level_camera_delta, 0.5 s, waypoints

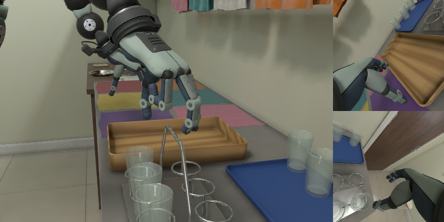R 1 136 410, 0 100 -1, 73 -1 -68, 66, tips 12 0 104, 20 79 105, 6 78 105, -8 34 55. L -100 204 839, 0 100 0, -100 0 -6, 81, tips 13 10 103, 18 -89 104, 3 -89 105, -11 -90 102. Base. Camera 342, 0 29 96, 100 0 0

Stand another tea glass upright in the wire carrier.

R524499500500479500501t500500500i500500500m500500500r500500500 L501500501500500500500
